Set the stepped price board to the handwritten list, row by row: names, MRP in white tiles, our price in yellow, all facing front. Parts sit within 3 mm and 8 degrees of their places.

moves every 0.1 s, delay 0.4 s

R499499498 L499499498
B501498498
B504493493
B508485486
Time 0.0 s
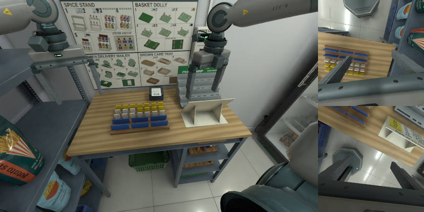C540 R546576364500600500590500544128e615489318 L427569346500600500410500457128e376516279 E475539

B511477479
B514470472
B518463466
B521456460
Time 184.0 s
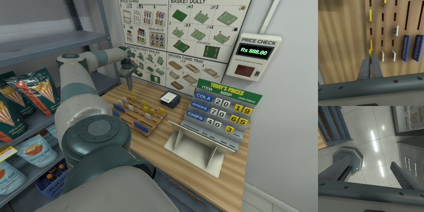C541 R640575205500600500555500417128e604488130 L448629449500600501463501407005e412553372 E557541

L546494470500475499500
L546495471500475499500
L546495471499475499500
L546495471499475500500
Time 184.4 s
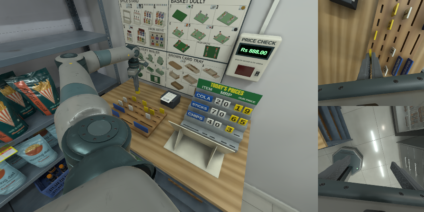C541 R640575205500600500555500417128e604488130 L463626440499600501490500401005e412553372 E557541

L546494471499475500500
L546494471500475500500
L546494470500475500500
L546494470500475499500
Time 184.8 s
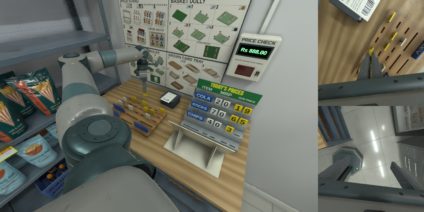C541 R640575205500600500555500417128e604488130 L478625432500600500518500402005e416554374 E557541

L546494470500475499500
L545494471500475499500e527503513
L546495471500475500500e530503514
L546495471500475500500e532503514
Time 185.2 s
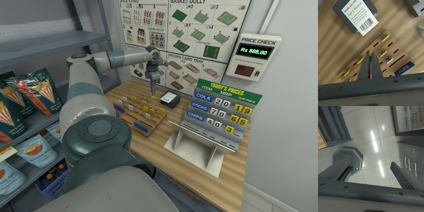C541 R640575205500600500555500417128e603488130 L493623423500600500545500410005e422556378 E557541

L546495471500475500500e535503514
L546494471500475500500
L546493471499475499500
L545494471500475499500
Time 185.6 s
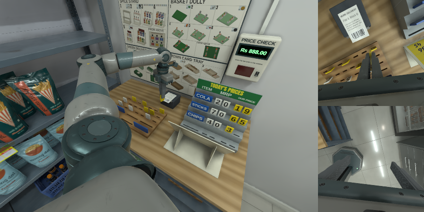C541 R640576205500600500555500417128e604488130 L508622414500600500568500426005e431557382 E557541

L545494471500475500500
L545495471500475500500
L546494471500475500500
L546495471500475500500
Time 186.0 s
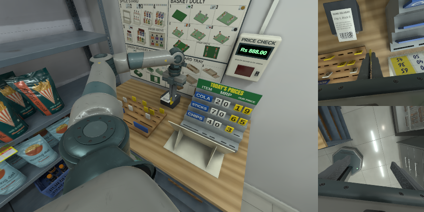C541 R639575205500600500555500417128e603488130 L524620405500600500586500448005e442558386 E557541

L546494471500475500500
L546495471500475499500e547499504
L545495471500475499500
L545495471500475499500
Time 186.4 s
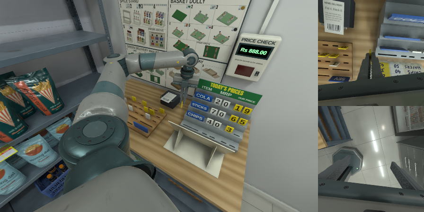C541 R639575205500600500555500417128e603488130 L539619396500600500597500474005e456559389 E557541

L545494471500475500500
L545494471500475500500
L545495471500475500500
L546495471500475499500
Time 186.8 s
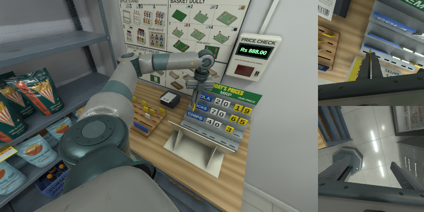C541 R639575205500600500555500417128e603488130 L554618387500600500600500502005e471559390 E557541

L546495472500475499500
L545494472500475499500
L545494471500475500500
L546496471500476500500
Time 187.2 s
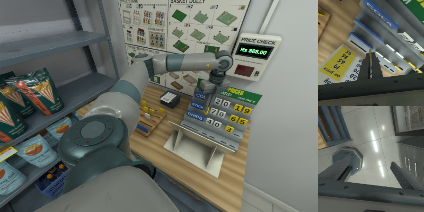C541 R639575205500600500555500417128e603488130 L569616378500600500595500530005e487559389 E557541

L546498471500476500500
L543502473501476499500
L539506475501476499500
L533513479501478499500
